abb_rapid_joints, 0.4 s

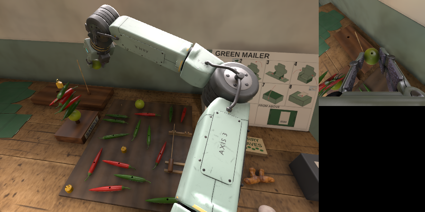R joints 22 108 -75 92 -92 64 30, 795 354 1079, 47 52 -71, 73 -68 -1, 38. Torso joints 619. Base. Camera 240 12 1358, 75 11 -65, 15 -99 0
MoveAbsJ [22.4,107.7,-74.5,92.1,-91.9,64.2,29.7], vmax, fine, tool0;
g_MoveTo 38.2;
Set_torso [619.0];
Set_base [0.0,0.0,0.0];

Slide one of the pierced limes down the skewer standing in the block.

MoveAbsJ [8.7,107.7,-72.2,71.0,-83.5,67.1,7.4], vmax, fine, tool0;
g_MoveTo 35.0;
Set_base [-0.1,0.0,0.0];
